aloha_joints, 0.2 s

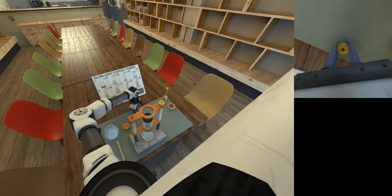R joints -16 79 105 83 99 74 70, 741 -243 747, 0 0 -100, -65 76 0, 28. Torso joints 672. Base. Head -32 46. Camera 238 -43 1464, 59 -37 -72, -53 -85 0
[-0.284, 1.386, 1.839, 1.446, 1.726, 1.287, 1.227, 0.26, 0.672, 0.000, 0.000, 0.000, -0.557, 0.806]

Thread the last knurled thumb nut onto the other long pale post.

[-0.284, 1.386, 1.839, 1.446, 1.726, 1.288, 1.227, 0.00, 0.672, 0.000, 0.000, 0.000, -0.557, 0.806]
